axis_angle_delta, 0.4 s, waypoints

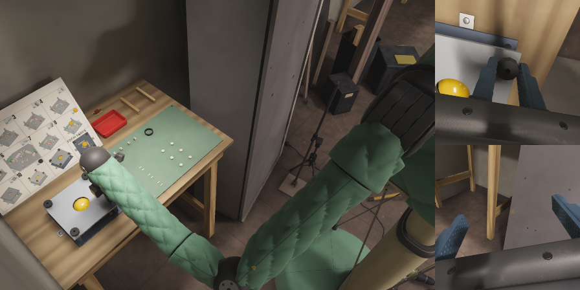R 243 -120 693, 80 58 -14, 59 -73 34, 110. L 635 709 948, 0 -1 -100, -100 -8 0, 27. Base. Camera -17 894 1983, 44 -45 -78, -69 -72 3

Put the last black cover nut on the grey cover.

right position: 0.0 0.0 0.0; rotation: -0.28 -0.66 0.70 0.6
left position: 0.0 -0.1 -0.7; rotation: 0.00 0.00 -1.00 15.7; gripper: 0.0
base: 0.0 0.0 0.0
